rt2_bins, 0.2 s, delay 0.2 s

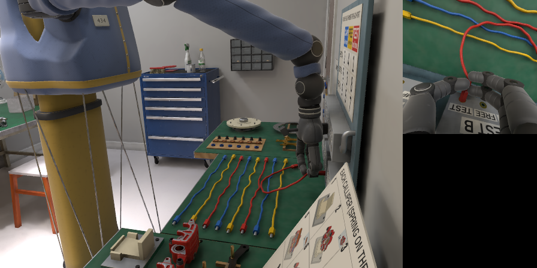R 933 -119 88, 4 1 -100, -38 92 0, 0, tips 0 -12 157, 15 6 161, -15 6 160. Base. Camera 1048 -1067 499, -42 86 -29, 90 43 -5

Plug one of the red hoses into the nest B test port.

0 124 127 128 128 128 128 255 128 129 128 128 128 128 128 128 128 128 128 128
